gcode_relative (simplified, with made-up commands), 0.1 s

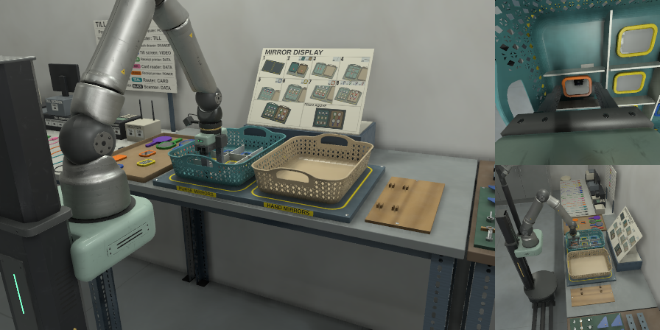R 458 -38 26, 0 0 -100, 100 0 0, 65. Base. Camera -582 -751 479, 82 47 -33, 48 -87 -4

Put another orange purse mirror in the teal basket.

G91 G1 X5.2 Y13.6 Z12.6 A0.0 B0.0 C0.0 S72.1
